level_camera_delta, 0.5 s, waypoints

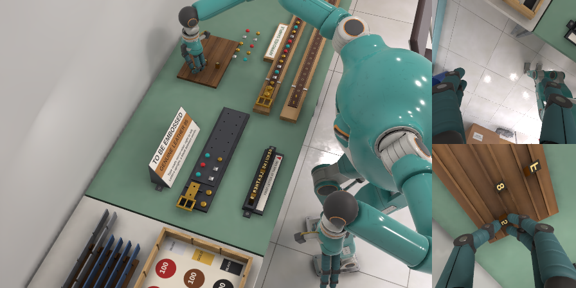R -83 1355 1367, 4 100 -2, 70 -4 -72, 8, tips 0 -13 145, 12 14 147, -12 11 146. L 258 1160 523, 0 100 0, -9 0 100, 126, tips 0 75 145, 12 -74 147, -12 -74 147. Base. Camera 1394, 0 80 60, 100 0 0

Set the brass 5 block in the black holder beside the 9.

R501468496500500500492t500502499i500497499m500500500 L500500500 B500500500
